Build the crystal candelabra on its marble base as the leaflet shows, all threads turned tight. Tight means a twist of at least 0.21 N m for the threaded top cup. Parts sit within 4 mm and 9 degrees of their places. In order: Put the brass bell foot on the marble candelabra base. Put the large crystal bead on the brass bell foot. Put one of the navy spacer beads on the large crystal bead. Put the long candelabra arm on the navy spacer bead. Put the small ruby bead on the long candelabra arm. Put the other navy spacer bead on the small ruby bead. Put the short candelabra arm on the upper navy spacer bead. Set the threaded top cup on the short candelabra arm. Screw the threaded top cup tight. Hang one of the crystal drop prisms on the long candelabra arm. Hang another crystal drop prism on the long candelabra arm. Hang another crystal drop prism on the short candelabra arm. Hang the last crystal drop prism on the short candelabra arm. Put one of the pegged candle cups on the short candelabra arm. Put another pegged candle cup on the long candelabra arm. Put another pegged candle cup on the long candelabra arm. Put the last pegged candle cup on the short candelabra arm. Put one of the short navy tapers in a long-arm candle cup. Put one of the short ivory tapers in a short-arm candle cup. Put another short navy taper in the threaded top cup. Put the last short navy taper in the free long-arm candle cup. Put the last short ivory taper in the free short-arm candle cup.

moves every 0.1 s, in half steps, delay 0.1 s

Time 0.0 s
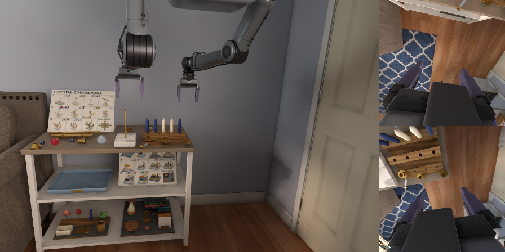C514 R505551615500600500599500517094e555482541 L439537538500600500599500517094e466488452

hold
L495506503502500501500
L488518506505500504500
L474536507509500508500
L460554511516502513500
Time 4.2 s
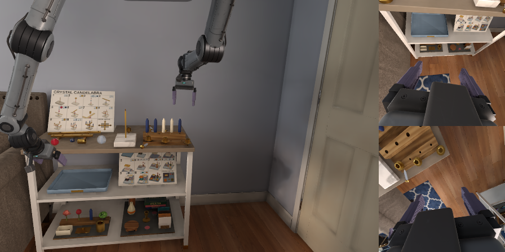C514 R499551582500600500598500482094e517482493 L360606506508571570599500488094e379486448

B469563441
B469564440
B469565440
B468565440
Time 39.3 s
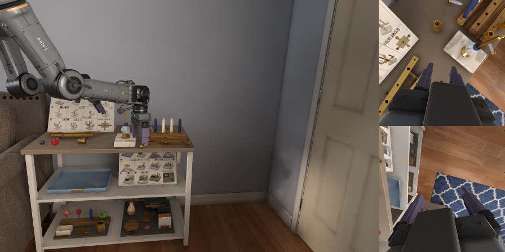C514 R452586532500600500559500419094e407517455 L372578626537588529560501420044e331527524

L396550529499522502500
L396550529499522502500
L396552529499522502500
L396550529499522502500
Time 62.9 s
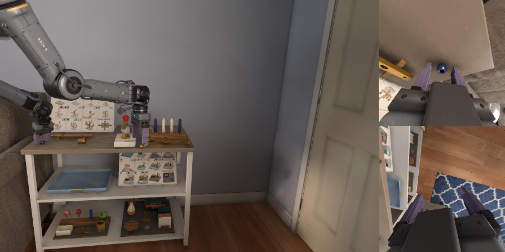C514 R452586532500600500559500419094e407517455 L299616594472594520443500418051e265515528

hold
hold
hold
L502494501
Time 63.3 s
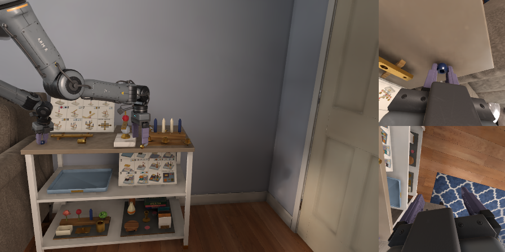C514 R452586532500600500559500419094e407517455 L299616594472594520443500418025e265515528

L504488501500502500500
L517478504500504500500e503504490
L533468507498508499500e509506492
L558460511498514499500e516510503
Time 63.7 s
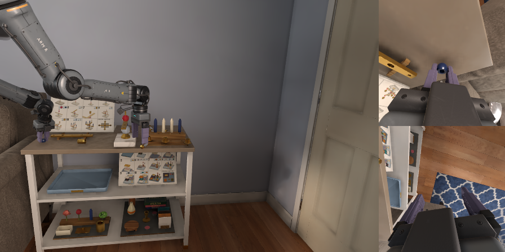C514 R452586532500600500559500419094e407517455 L303611595473594521440500420025e265515526

L576454518498520499500
L589452521497524497500
L598452523497526497500
L600452522498526499500
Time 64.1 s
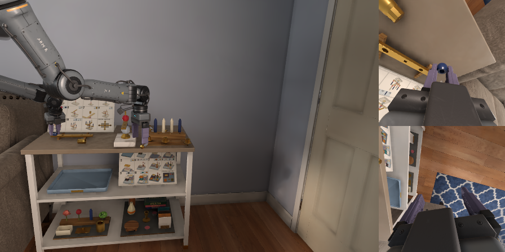C514 R452586532500600500559500419094e407517455 L319602599477595523429500430025e270518528

L602450521498526499500
L602450521497526497500
L602452521498526499500
L600452522500526500500
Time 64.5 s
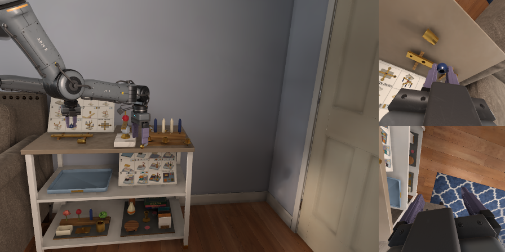C514 R452586532500600500559500419094e407517455 L345590604484595526415500448025e286524535

L600450522501526498500
L600450522500528497500
L599452521498528499500
L599450521500526500500
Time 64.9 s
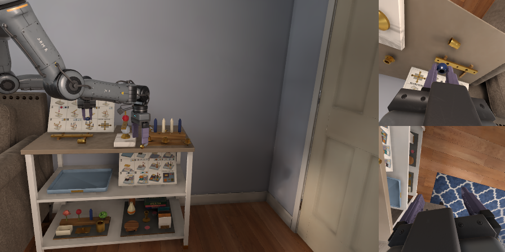C514 R452586532500600500559500419094e407517455 L367579609491595528406501467025e303525541

L600450522503526500500
L602450521503526500500
L600450522503526500500
L600452522503526500500
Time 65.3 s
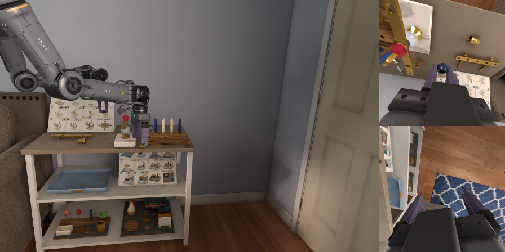C514 R452586532500600500559500419094e407517455 L389567614496595532401501486025e319522550

L599456521503526500500
L590464519503524500500
L577474516503520500500
L552486512503514500500
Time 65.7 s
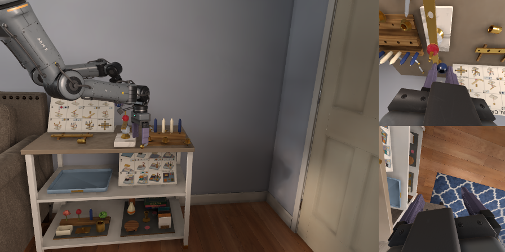C514 R452586532500600500559500419094e407517455 L409560618502594534400500505025e333515559

L531494507503508500500
L516498503501506498500
L509498502
hold
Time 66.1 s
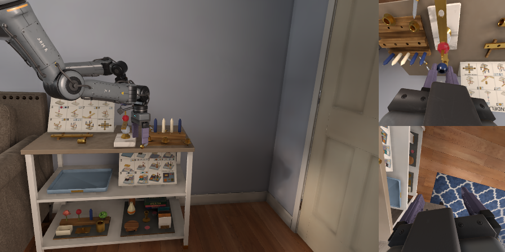C514 R452586532500600500559500419094e407517455 L414559619504594535400501509025e335512562

hold
hold
L501506498
L501510498500500503500
L500516500
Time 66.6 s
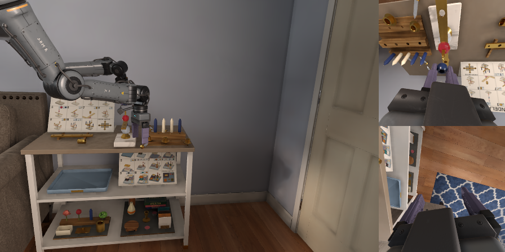C514 R452586532500600500559500419094e407517455 L414559619504594535400500509025e335512562

L502522501
L500524500
L500524500
L500524500
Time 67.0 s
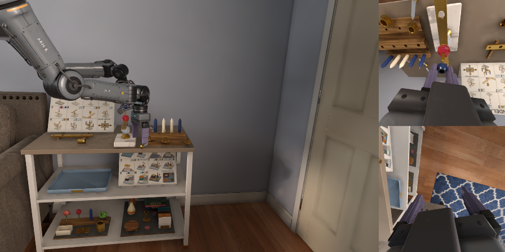C514 R452586532500600500559500419094e407517455 L414564619503594535400499509025e335511564

L500524500
L500524500
L500522500
L500522500
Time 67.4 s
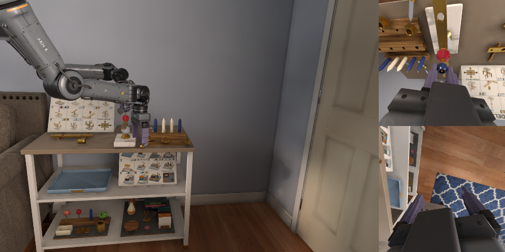C514 R452586532500600500559500419094e407517455 L414570619503594535400499509025e334511565

L500520500
L500514500
L500510500
hold
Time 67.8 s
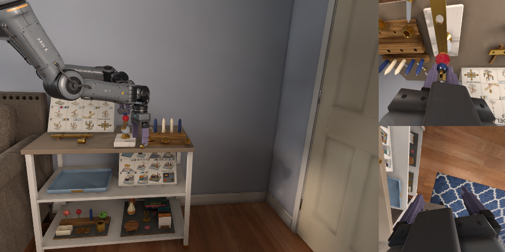C514 R452586532500600500559500419094e407517455 L414573619503594535400500509025e334510565

hold
L500502500500500500519
hold
hold
hold
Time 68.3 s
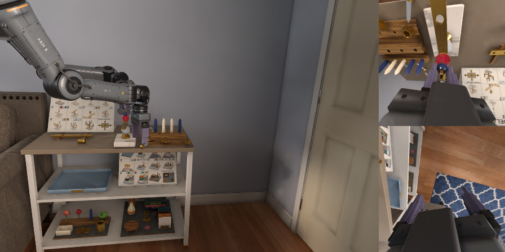C514 R452586532500600500559500419094e407517455 L414574619503594535400500509032e334510565

hold
hold
hold
L500494497
L498486493
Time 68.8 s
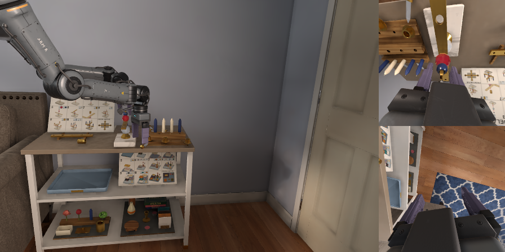C514 R452586532500600500559500419094e407517455 L414574619503594535400500509044e333510565

L496474489501498498500
L487464487498494496500
L470460489495484491500
L452466492494474485500
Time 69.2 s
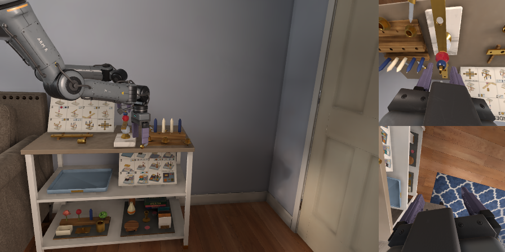C514 R452586532500600500559500419094e407517455 L413568617504594535400501507044e332512563

L434486498492464478500
L419506504490456474500
L408526508487450471500e445538432
L408538508484450472500e453534428
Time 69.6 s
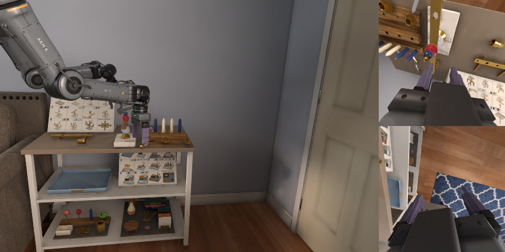C514 R452586532499600500559500419094e407517455 L399564616510595531403517481044e323521552

L408546508483450473500e465526433
L412548511483450473500e478520435
L412548511482448475500
L410548506481448476500
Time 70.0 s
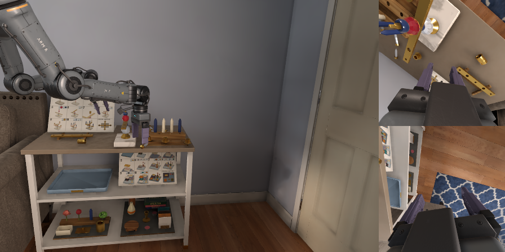C514 R452586532499600500559500419094e407517455 L377575619522595524427532439044e316528533

L410548506479450475500
L408548508478450477500
L409548511476450478500
L409548511475452480500
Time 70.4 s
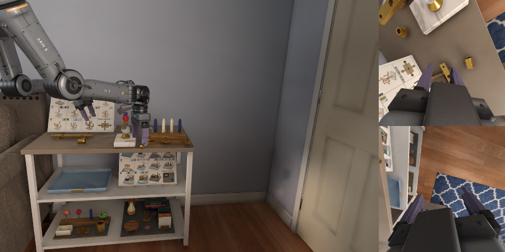C514 R452586532500600500559500419094e407517455 L359584620530594518458530414044e320528527

L408548508472452480500
L411546508472452480500
L420540507474456484500
L431534506479464488500
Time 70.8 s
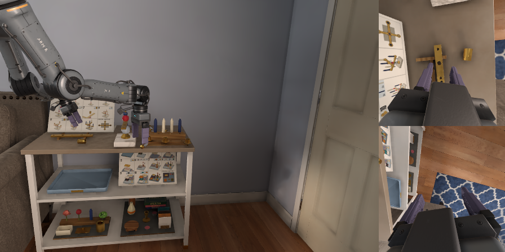C514 R452586532500600500559500419094e407517455 L337596622541591512501512401044e326526535

L453522503484476492500
L473514501488486496500
L487506503496492499500
L492504501498496499500
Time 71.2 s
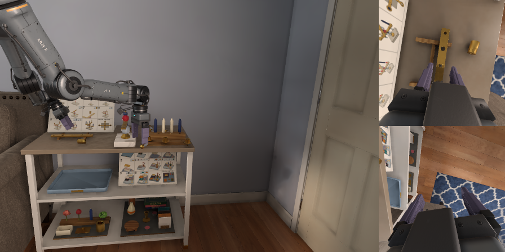C514 R452586532500600500559500419094e407517455 L328601623545589509518501402044e324525540

hold
hold
hold
hold
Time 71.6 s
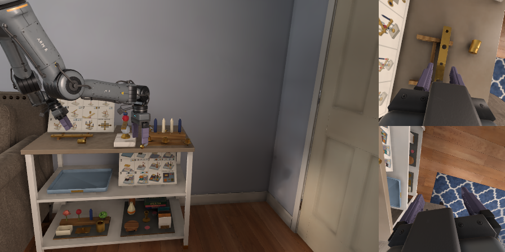C514 R452586532500600500559500419094e407517455 L327601623545589509519500402044e324525540

hold
L504508501
L510518503
L515528504
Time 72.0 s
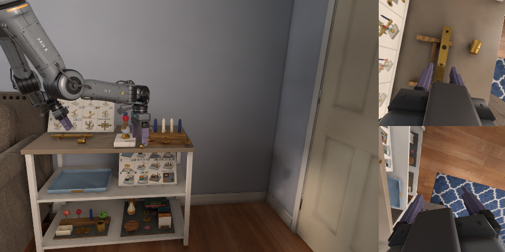C514 R452586532500600500559500419094e407517455 L328603623545589509519500402044e322525540

L519536505
L519536502499500502500
L516530503
L510520503
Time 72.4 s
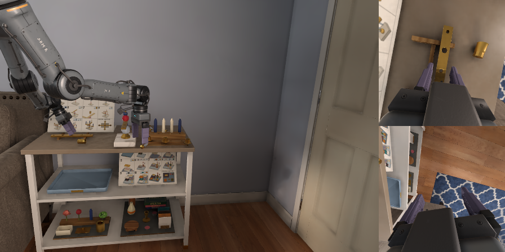C514 R452586532500600500559500419094e407517455 L332610624544589508519500402044e320525541

L504510501
L503504500
hold
L500500500
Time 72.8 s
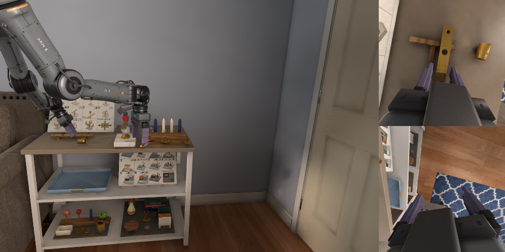C514 R452586532500600500559500419094e407517455 L333612624544589508519500402044e318525542

hold
L498500499500500500471
L500500500
hold
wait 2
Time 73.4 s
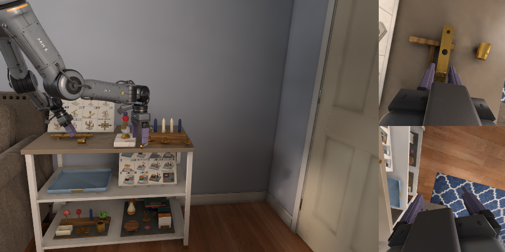C514 R452586532500600500559500419094e407517455 L333612624544589508519500402026e318525542

hold
hold
L500494500
L504486501
L516474503e525500492
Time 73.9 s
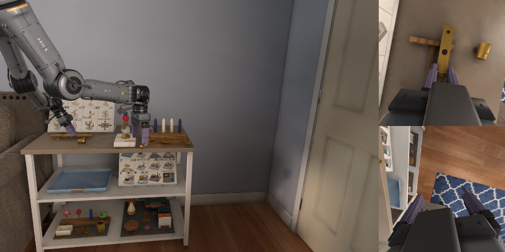C514 R452586532500600500559500419094e407517455 L333611624544589508519500402026e319525541

L530462504
L551450508497502500500
L566442510
L581436512497502500500
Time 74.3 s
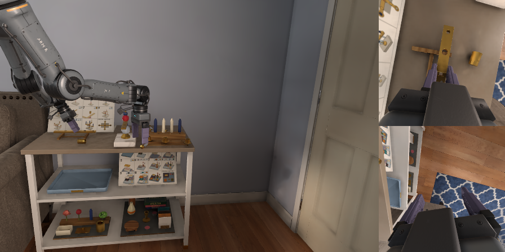C514 R452586532500600500559500419094e407517455 L341602625544590507518499402026e328525540

L587436507
L589434505499500502500
L590434504499500502500
L590436501497502500500
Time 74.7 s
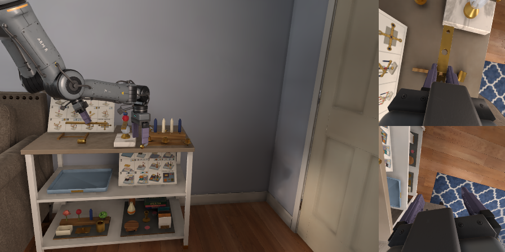C514 R452586532500600500559500419094e407517455 L361588627543590506518498402026e337523537

L591436499
L591436496
L592436492
L590436488503500500500
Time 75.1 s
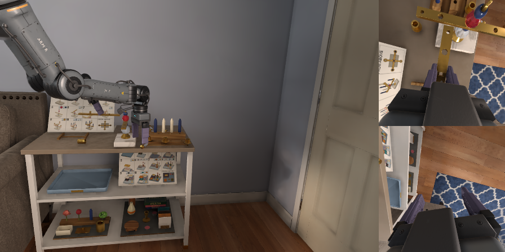C514 R452586532500600500559500419094e407517455 L381574626543590504517497402026e345520537

L590438488
L592450482501500498500
L593460478503500497500
L585474474
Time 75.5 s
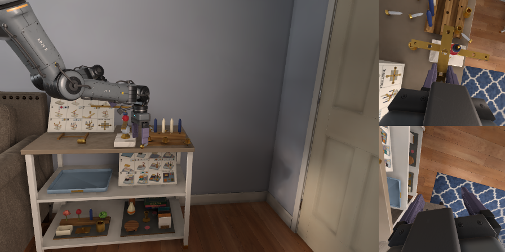C514 R452586532500600500559500419094e407517455 L401561623543590506517498402026e348518536

L573486477503500500500
L551494485504500498500
L529498490
L515500494
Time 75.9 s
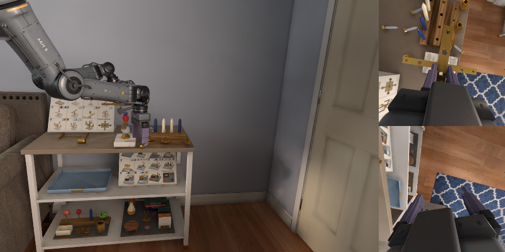C514 R452586532500600500559500419094e407517455 L415559618544589508517501402026e349518536

L510498498
hold
hold
hold
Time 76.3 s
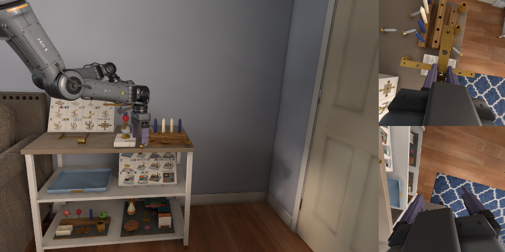C514 R452586532500600500559500419094e407517455 L417559617544589508517500402026e349518536

L500504500
L502510501
L500518500498500499500
L500522500
L500522500
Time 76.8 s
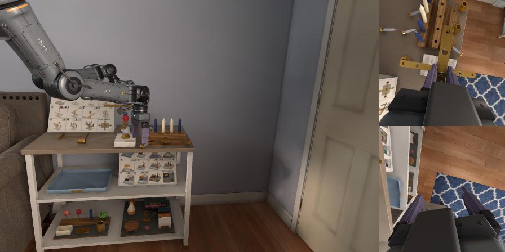C514 R452586532500600500559500419094e407517455 L417562617545589508517500402026e348518536

L500522503
L499522502
L500520500
L500516500
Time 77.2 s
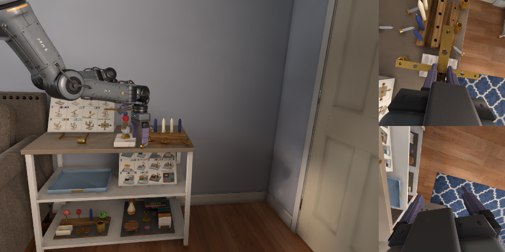C514 R452586532500600500559500419094e407517455 L417567618545589508517500402026e347519537

L500510500
L500504500
hold
hold
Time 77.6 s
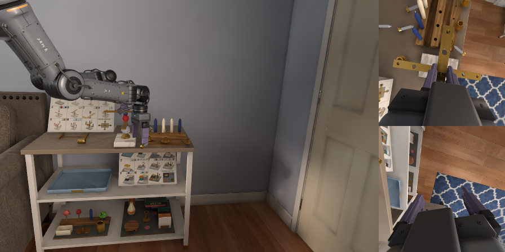C514 R452586532500600500559500419094e407517455 L417569618545589508517500402026e346519537

L500502500500500500525
hold
hold
hold
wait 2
